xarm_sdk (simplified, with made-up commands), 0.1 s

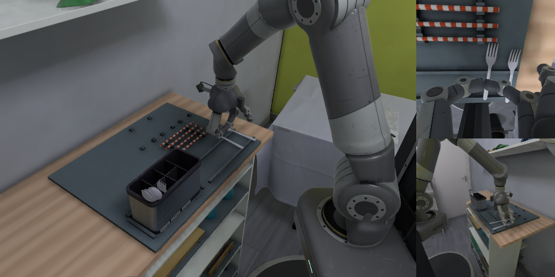R 325 -387 55, -3 -4 -100, -62 -79 5, 0, tips 0 -14 157, 30 104 172, 0 6 159, -30 112 167. Base. Camera 404 475 681, -3 -80 -60, -100 2 2
arm.set_servo_cartesian([324.7, -387.2, 55.1, 177.1, -0.1, -38.1])
arm.set_gripper_position(0)
arm.move_thumb(0.0, -13.9, 157.4)
arm.move_index(30.3, 104.0, 171.7)
arm.move_middle(0.0, 5.7, 159.1)
arm.move_ring(-30.3, 111.9, 167.2)
base.move(0.0, 0.0, 0.0)

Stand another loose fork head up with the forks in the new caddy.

arm.set_servo_cartesian([326.7, -401.1, 50.9, 176.6, 0.0, -41.6])
arm.set_gripper_position(82)
arm.move_thumb(0.0, -23.9, 159.4)
arm.move_index(30.3, 122.0, 159.7)
arm.move_middle(0.0, 19.7, 160.1)
arm.move_ring(-30.3, 123.9, 158.2)
